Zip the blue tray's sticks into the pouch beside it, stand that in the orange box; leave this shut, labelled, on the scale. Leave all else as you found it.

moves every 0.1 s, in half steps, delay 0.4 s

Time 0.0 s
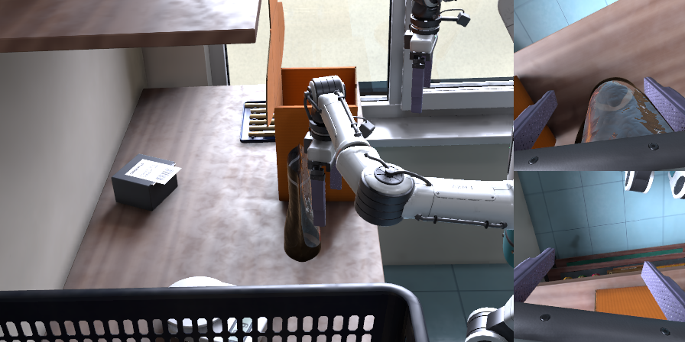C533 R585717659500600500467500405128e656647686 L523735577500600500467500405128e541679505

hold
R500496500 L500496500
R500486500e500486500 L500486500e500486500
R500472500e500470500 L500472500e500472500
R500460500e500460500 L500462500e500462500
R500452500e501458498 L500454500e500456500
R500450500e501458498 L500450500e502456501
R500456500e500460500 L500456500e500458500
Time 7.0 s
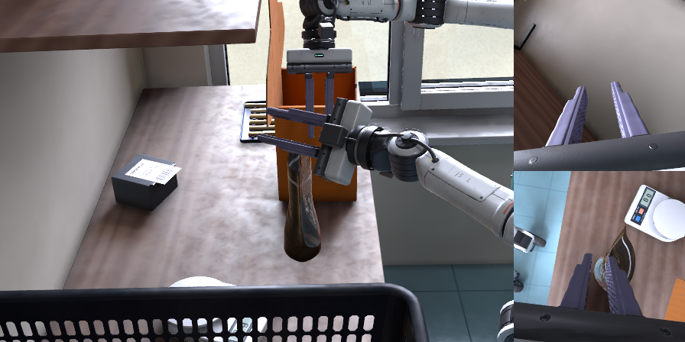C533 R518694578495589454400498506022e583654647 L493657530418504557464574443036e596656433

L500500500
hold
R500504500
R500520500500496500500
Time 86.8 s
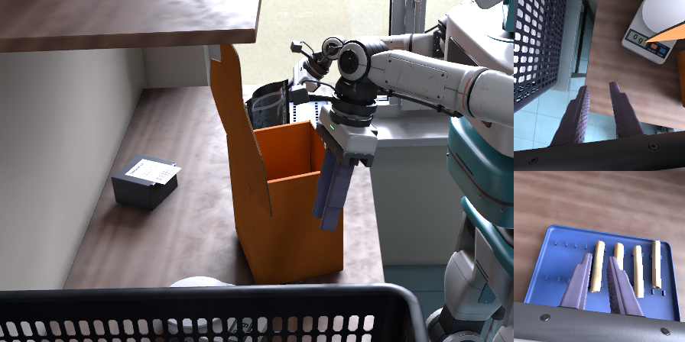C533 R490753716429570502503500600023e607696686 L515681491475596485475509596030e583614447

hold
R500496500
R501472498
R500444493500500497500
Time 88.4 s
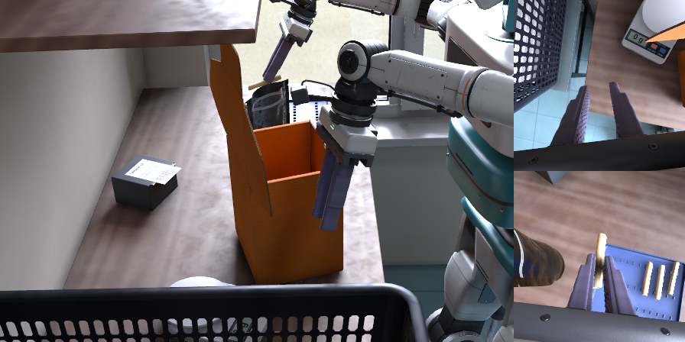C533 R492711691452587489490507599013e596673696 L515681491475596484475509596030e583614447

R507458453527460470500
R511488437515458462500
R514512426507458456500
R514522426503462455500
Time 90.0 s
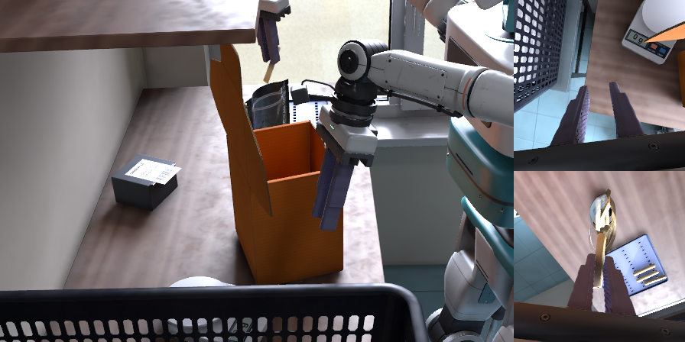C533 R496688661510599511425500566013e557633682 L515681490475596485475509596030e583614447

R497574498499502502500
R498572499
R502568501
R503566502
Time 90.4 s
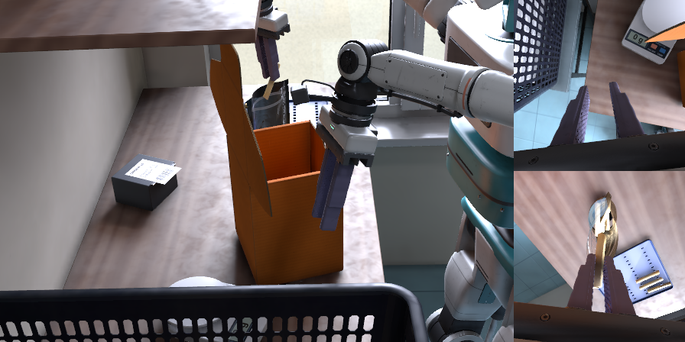C533 R495699660510599511426500567013e557637683 L515681491475596485475509596030e583614447

R505560504
R505552506
R504538505
R502524504500500500504
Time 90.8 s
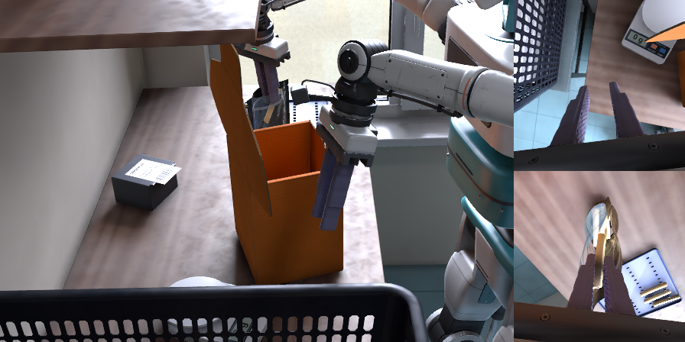C533 R495715659510599511427500568013e556642684 L515681491475596485475509596030e583614447

R502510501
hold
hold
hold
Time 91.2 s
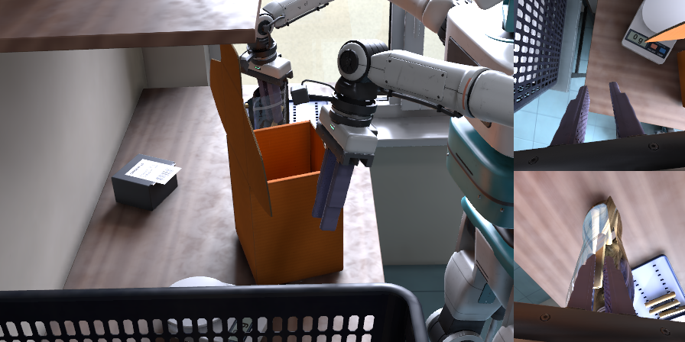C533 R496727661510599511427500568013e556645685 L515681491475596485475509596030e583614447

hold
R498498499
R498484499
R495464496
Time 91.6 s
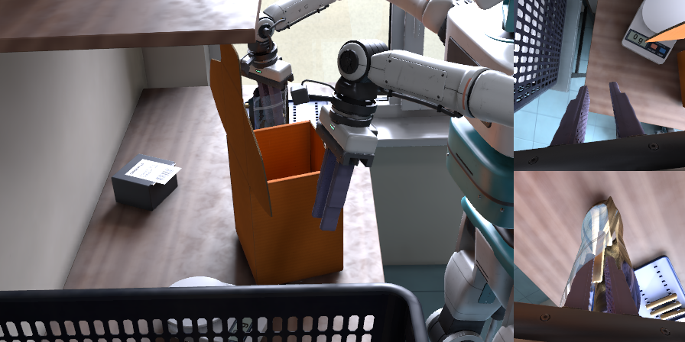C533 R496728661510599511427500568017e556646685 L515681490475596485475509596030e583614447

R493436493
R491408489
R489392487
R489390495502502501506
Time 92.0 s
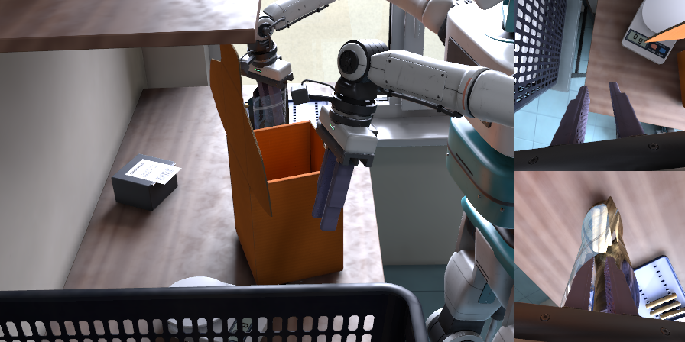C533 R496727661510599511427500568017e556645685 L514681491475596485475509596030e583614447

R495408531511514508500
R501434573523524516500e528488516
R509464600524528522500e552506533
R513488608517530527500
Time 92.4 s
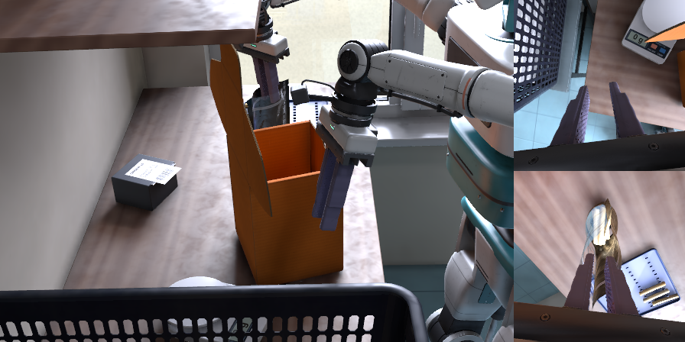C533 R494708658510599510427500568017e555640683 L515681490475596485475509596030e583614447

R514510599504524532500
R514528587490516535500
R515548571474508536500
R515564558463502537500
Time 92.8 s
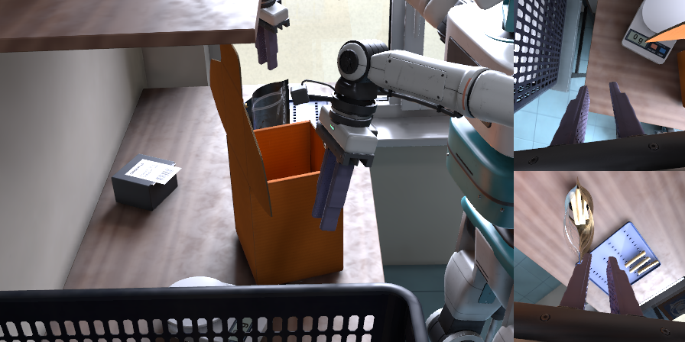C533 R495692675499597524441480579023e566641689 L515681490475596485475509596030e583614447

R510574551460500538500e602614502
R505580551461504536500e588604487
R498586553467510535500e570586479
R489588559475518531500e552570476
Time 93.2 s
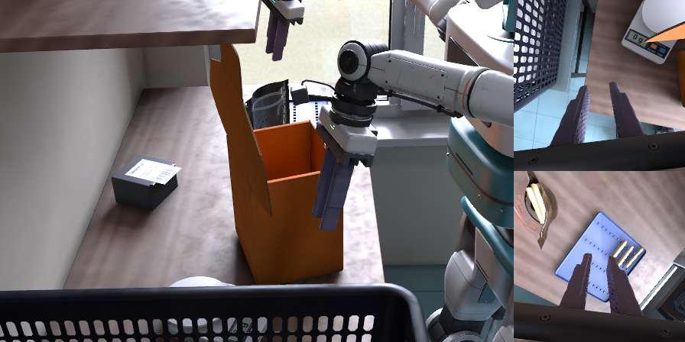C533 R498698691478596516456476586023e582656696 L515681490475596485475509596030e583614447

R480592562480526527500e530560475
R475594566485534524500e515554476
R471594568490538520500e501548478
R470588562493538517500e492542480
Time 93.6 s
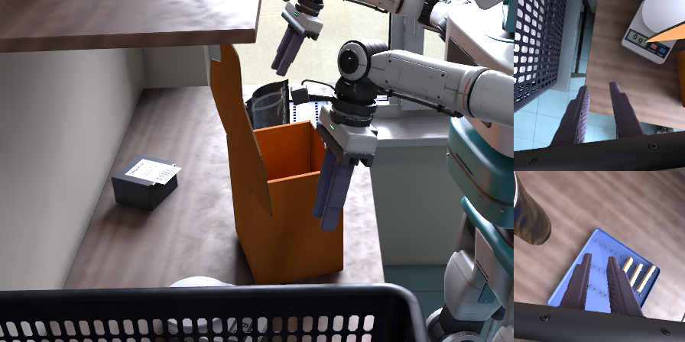C533 R499716703451587490464490593023e602679694 L515681491475596485475509596030e584614447

R476566547495528511500e487532483
R486540529498518506500
R494516515500510503500
hold
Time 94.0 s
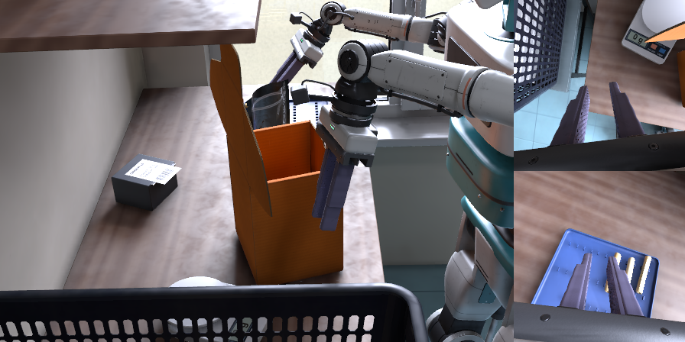C533 R494737717434575494488498599023e605691689 L515681491475596485475509596030e583614447

R500500500
R500500500500500500500
hold
R500502500
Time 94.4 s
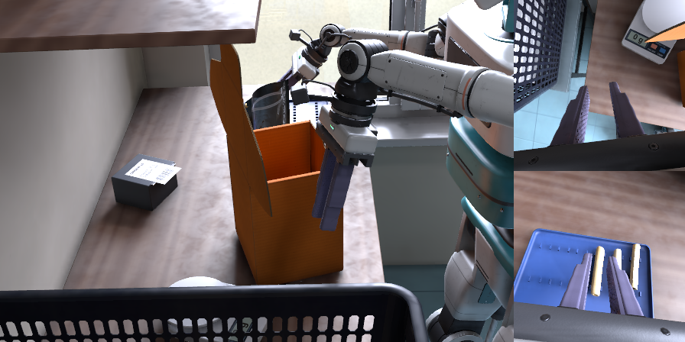C533 R490747725429571502503500600023e603696687 L515681491475596485475509596030e583614447

R502516501
R503532502
R503540502
R502540501
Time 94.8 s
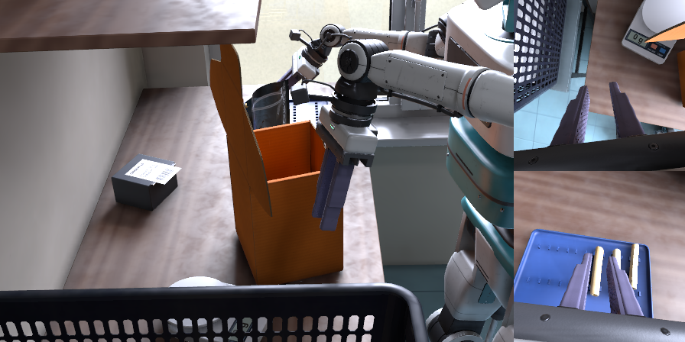C533 R490747725429571502503500600023e603696687 L515681491475596485475509596030e583614447

R501528498
R501518498500500500489
hold
hold
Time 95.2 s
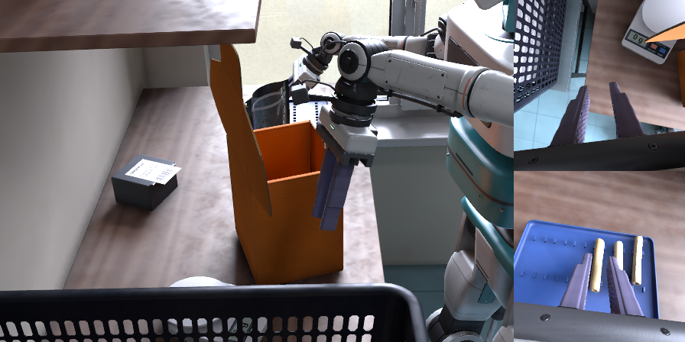C533 R491755725429571502503500600023e602698685 L515681491475596485475509596030e583614447

hold
R500496500e498504496
R500476500e503496502
R501452496e511482513
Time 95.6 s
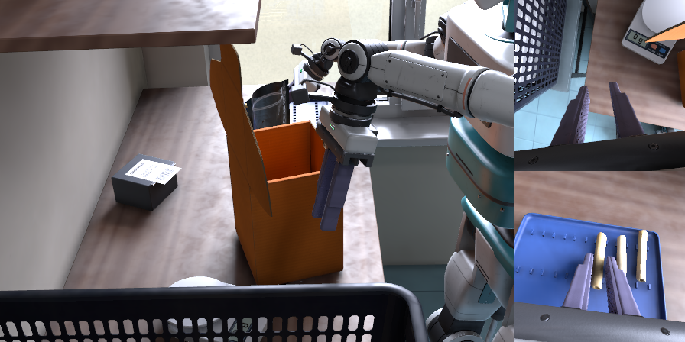C533 R491758725429571502503500600013e602699685 L515681491475596485475509596030e583614447

R502430480497496493500e512466521
R501414461497494488500e507456525
R501408444495492484500e498452526
R502408432492490480500e488448526
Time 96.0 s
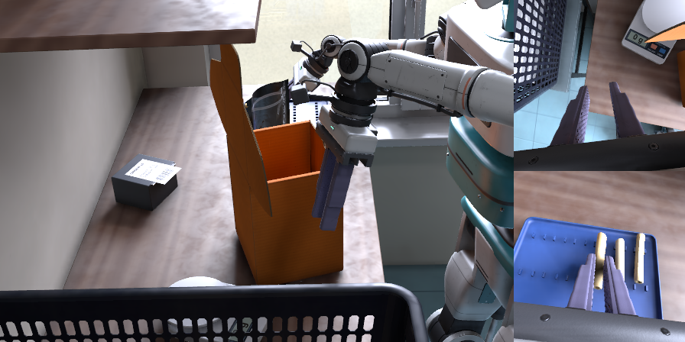C533 R491754725429571502503500600013e602699685 L514681491475596485475509596030e583614447

R504408426494490478500e477448525
R504408426494488478500e468448521
R504406426494488478500e459442519
R503404431495488479500e458426521
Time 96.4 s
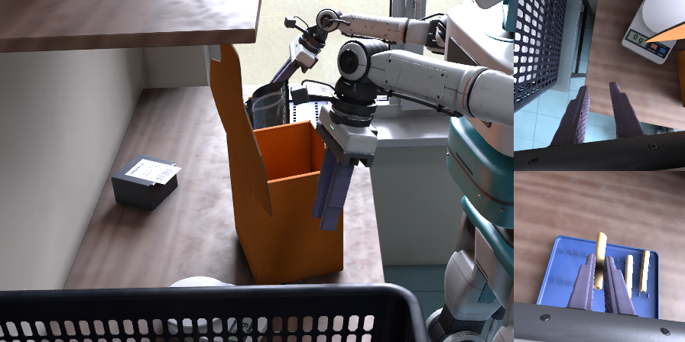C533 R491735715437577497499503600013e604690690 L515681490475596485475509596030e583614447

R505404439505484479500
R502404447517480480500
R499402460530476482500
R501404468539472484500
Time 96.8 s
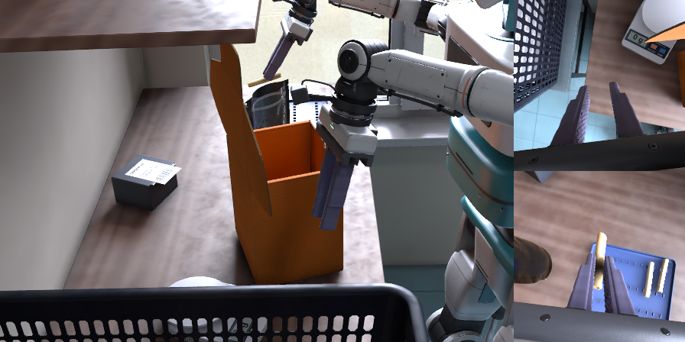C533 R492714699451586489492508599013e598678695 L515681491475596485475509596030e583613447

R501420464539468481500
R503446455532466476500
R507478439521462468500e440426474
R511502424509462460500e440428466
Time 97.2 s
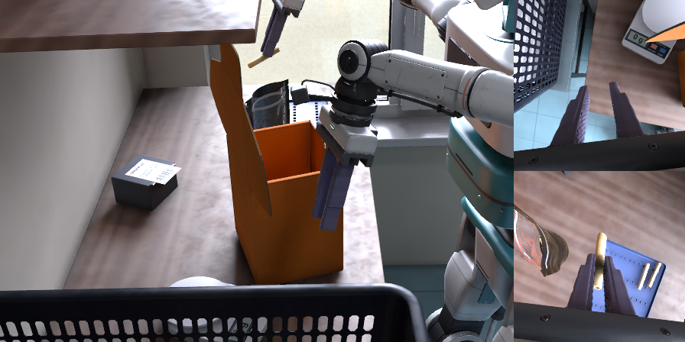C533 R492692689465594498476493597013e586661697 L515681491475596484475509596030e583614447

R513514421503464458500
R514522423501468461500
R510518443500476470500
R506512465499484482500
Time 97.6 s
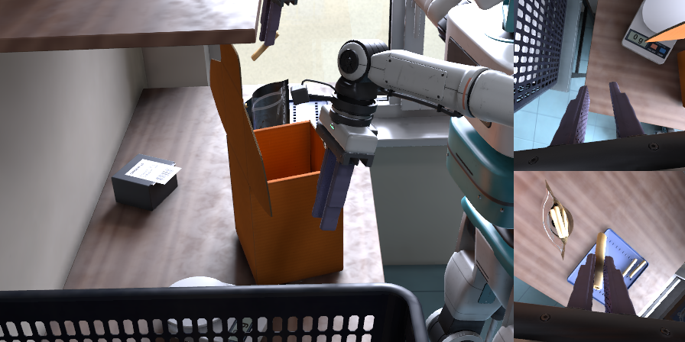C533 R494683677484598511447482583013e573645693 L515681491475596484475509596030e583614447

R503506482499492492500
hold
hold
hold
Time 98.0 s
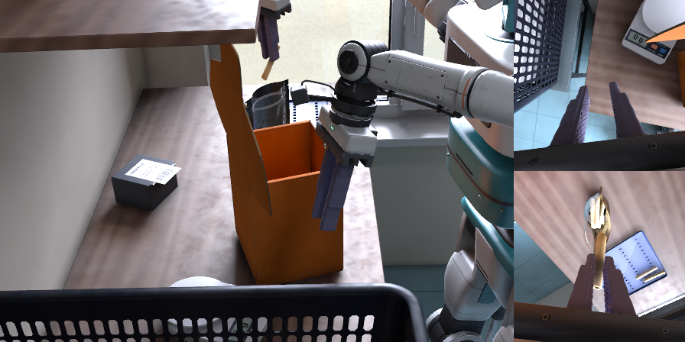C533 R496686662508599511428498569013e559634684 L514681490475596484475509596030e583614447

R500508500
R498522499
R497542498
R495558496
R494568495
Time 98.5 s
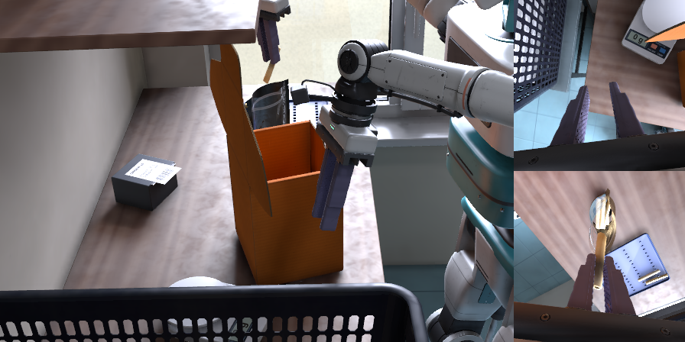C533 R496687661510599511427500568013e557633682 L515681491475596485475509596030e583614447

R496572495e496514502
R498574496e496514502
R498570499e498518503
R500568503e499522504
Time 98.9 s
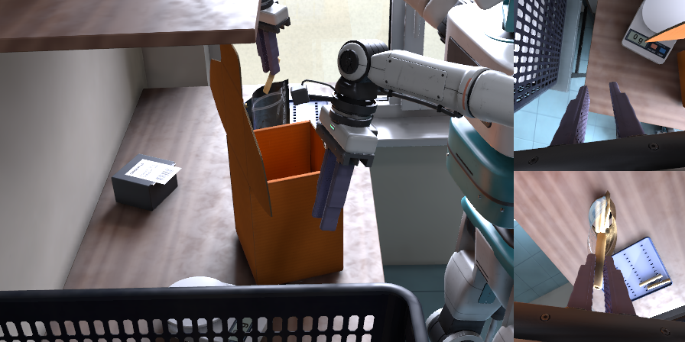C533 R495697660510599511427500568013e557637683 L515681491475596485475509596030e583614447

R502566504e503528507
R505562506e504526508
R505554506e499522504
R503538502e500512503
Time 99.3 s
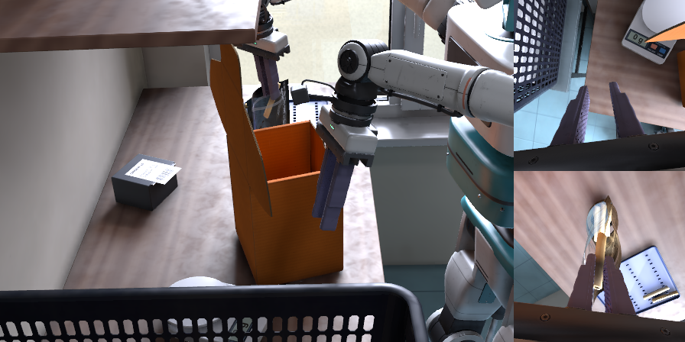C533 R495712659510599511427500568013e556640684 L515681490475596485475509596030e583614447

R502522501500498500504
R502510501
hold
hold
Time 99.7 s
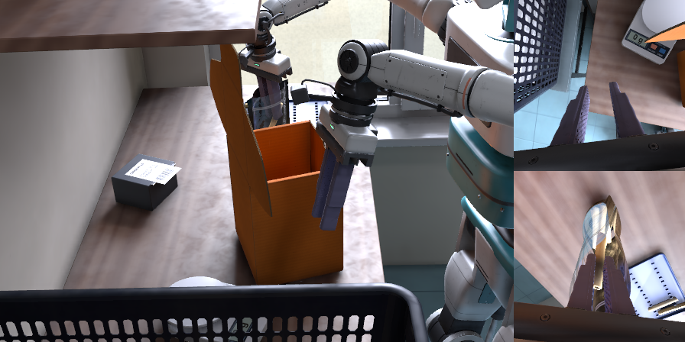C533 R496725661510599511427500568013e556645685 L515681491475596485475509596030e583614447

hold
hold
R498496499
R498482499
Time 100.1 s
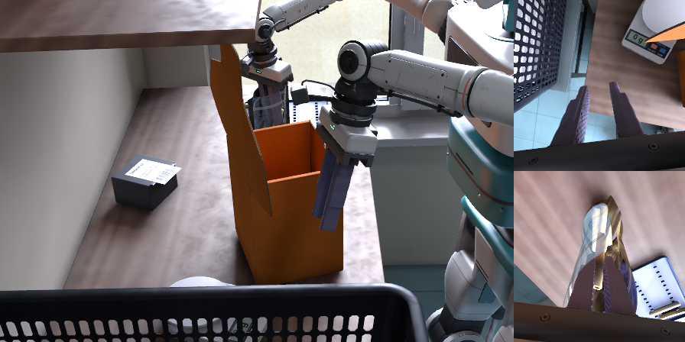C533 R496729661510599511426500567017e556646685 L515681491475596485475509596030e583614447

R495464496
R493434493
R491406489
R489388487
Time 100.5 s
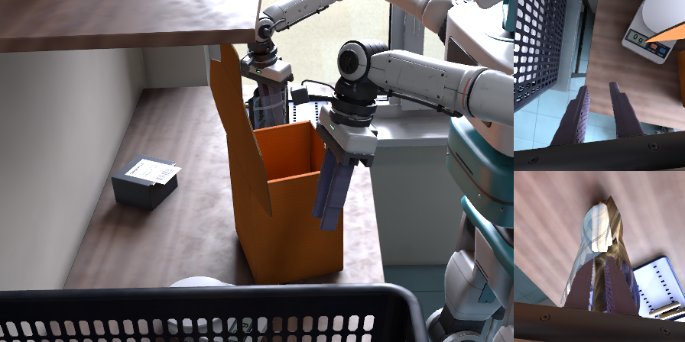C533 R496728661510599511426500567017e556646685 L515681491475596485475509596030e583614447

R489388492499500504506e501462491
R494414522495496521500
R500444557492490539500
R504464582490488555500
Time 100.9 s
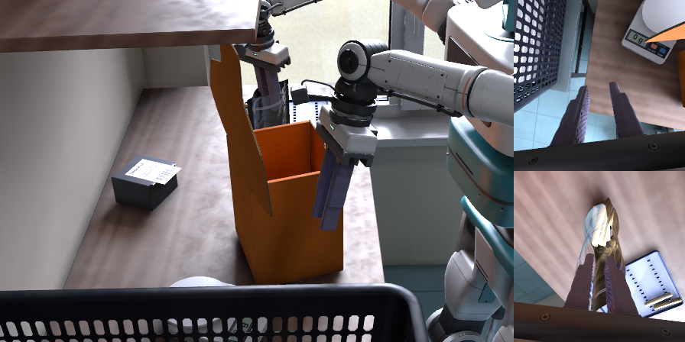C533 R495714659510599511426500567017e556643684 L515681491475596485475509596030e583614447

R504472590487486562500
R504474590489486563500
R507476589488488561500
R508490585488492551500e598614487
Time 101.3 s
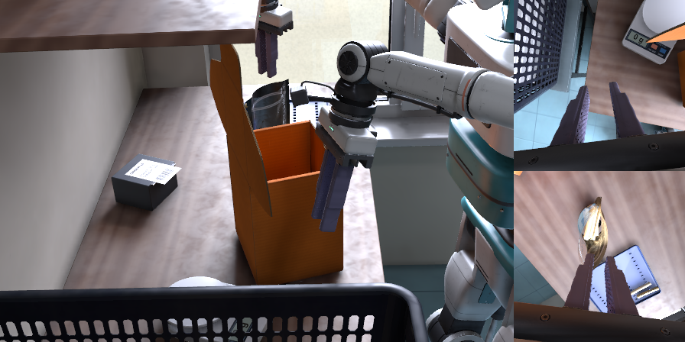C533 R493694666488599506424486564022e573647693 L515681490475596485475509596030e583614447

R508512577487498538500e570588479
R504548562488508516500e546556481
R502580548487518498500e525528489
R499604542485526484500e510508497
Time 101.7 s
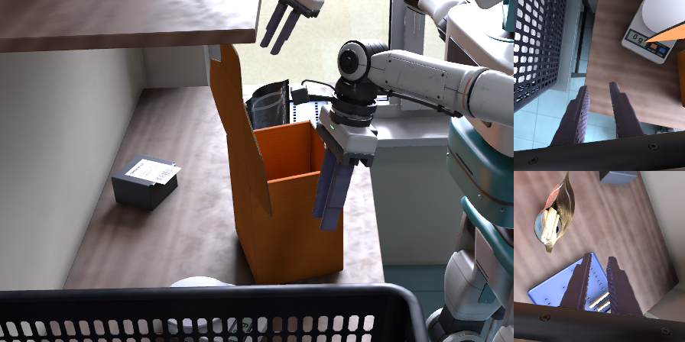C533 R494688684447585495430460559023e595668697 L515681490475596485475509596030e583614447

R498618543482532477500e497498500
R495614551477534484500e493502500
R491606563473538493500e495510496
R488600575470542503500e497524490
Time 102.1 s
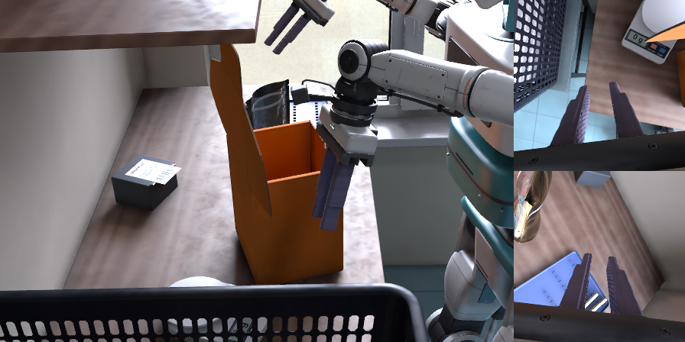C533 R496698698434575491440456567023e606682693 L515681490475596485475509596030e584614447

R485592585471544513500e492532487
R484586587471544516500e483538485
R486578581472542514500e472536484
R490558562480532510500e473528486
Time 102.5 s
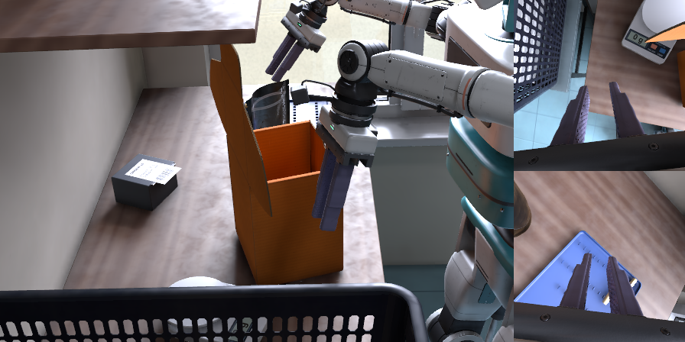C533 R495723710442581493456476587023e604683693 L515681490475596485475509596030e583614447

R492534539490520507500
R496516519495510504500
R498504506499504502500
hold
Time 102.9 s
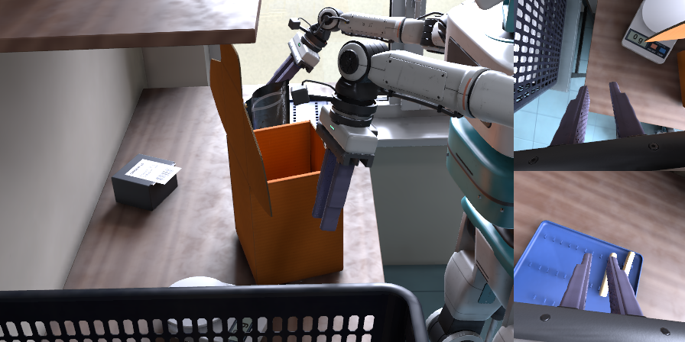C533 R492743728432573496488495599023e600690690 L515681491475596485475509596030e584614447

R500498500
hold
hold
hold
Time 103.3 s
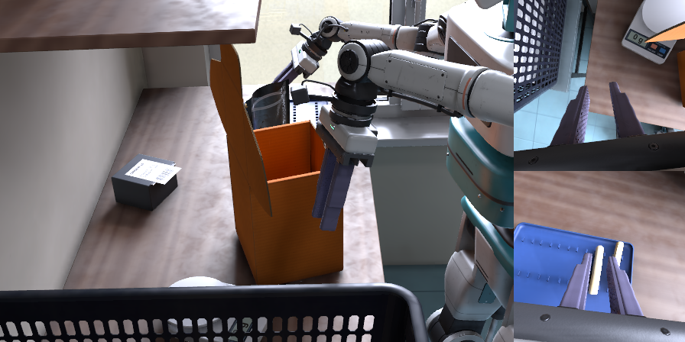C533 R490747734429571498498500600023e597693689 L515681490475596485475509596030e583614447

R499498502
hold
hold
hold
R501516498500502500500
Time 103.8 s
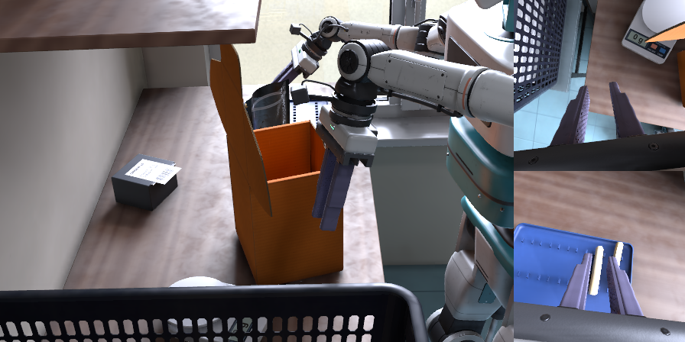C533 R490747734429571498498500600023e597693689 L515681490475596485475509596030e583614447

R504534498500504500500
R504542498500504500500
R501538498
R500530500
R500518500500500500489
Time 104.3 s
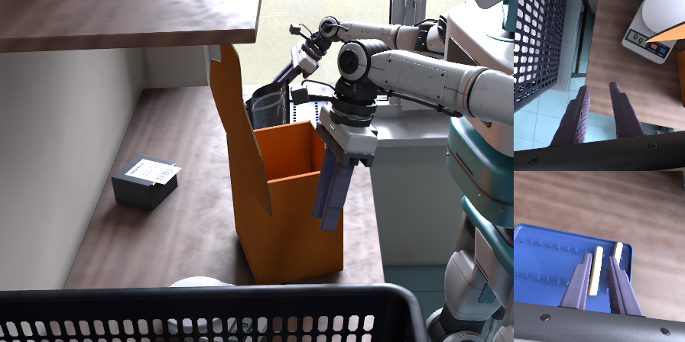C533 R490748734429571499498500600023e597693689 L515681490475596485475509596030e583614447

R500508500
hold
hold
hold
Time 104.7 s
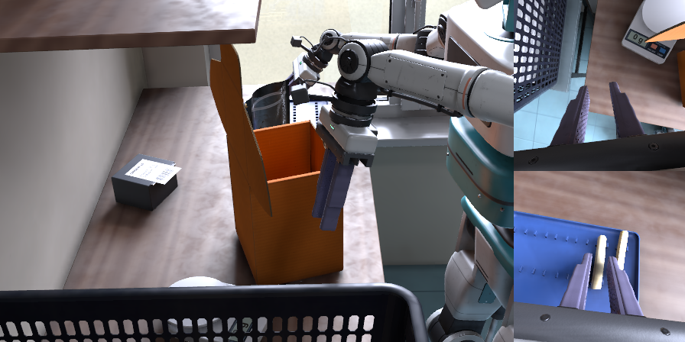C533 R491756733429571500500500600023e596696687 L515681491475596485475509596030e583614447

hold
R500496500
R501472498
R502442494e521482512
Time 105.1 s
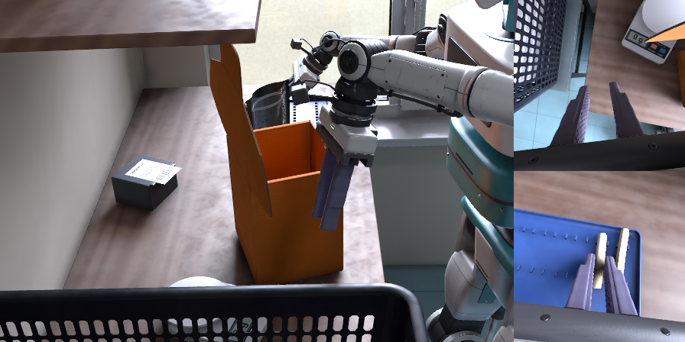C533 R491757733429571500500500600013e596696686 L515681490475596485475509596030e583614447

R505418476500498493500e529466518
R507406456501496486500e530452524
R509398440503494482500e522448524
R511396431502494480500e510452520
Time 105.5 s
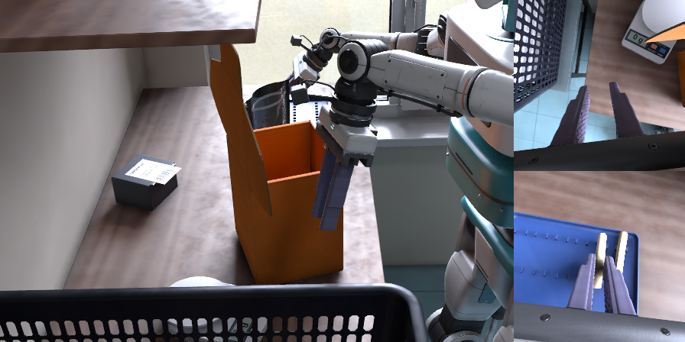C533 R491753733429571500500500600013e597695687 L514681491475596485475509596030e583614447

R512396429505492479500e494454518
R508394431508490479500e480450518
R504392436514486481500e465446517
R498390442523482482500e455444514
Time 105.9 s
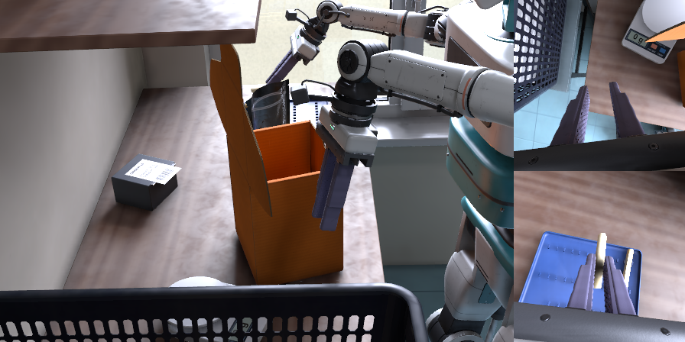C533 R493729721439579499497498600013e603684693 L515681490475596485475509596030e583614447

R493390445531478481500e445434512
R490394446534474480500e434428506
R494416434530470475500
R499440423524468468500
